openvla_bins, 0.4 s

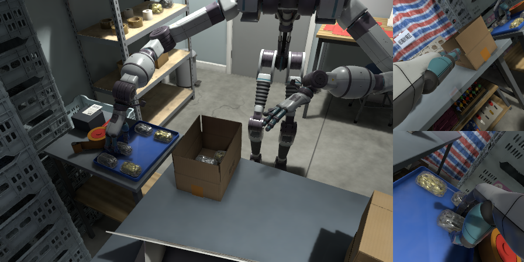R -347 69 1364, 5 78 62, -48 56 -67, 41, tips 22 26 153, 30 88 154, 5 88 154. L 372 -11 1302, -19 91 38, 74 -12 66, 35, tips 72 -128 92, 38 -177 120, 6 -189 126. Base. Camera 913, -5 -79 -62

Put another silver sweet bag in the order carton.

125 74 86 128 128 128 53 128 129 128 128 128 128 128 128 128 128 128 128 128 128 128 74 128 128 128 128 128 128 128 128 128 128 128 128
